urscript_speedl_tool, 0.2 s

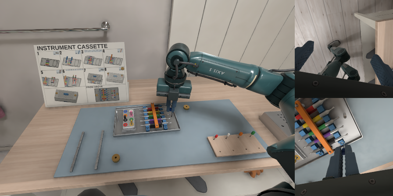R 89 372 375, 1 100 0, 99 -1 -15, 7. L -487 328 8, -1 100 0, 30 0 95, 110. Base. Camera 1310, 0 65 76, 100 0 0

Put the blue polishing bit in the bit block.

speedl(in_tool([0.057, -0.285, -0.013, 0.01, -0.01, -0.43]), a=5) # right
rq_move(255) # right
speedl(in_tool([0.000, 0.000, 0.000, 0.00, 0.00, 0.00]), a=5) # left
rq_move(0) # left
set_base([0.000, 0.000, 0.00])
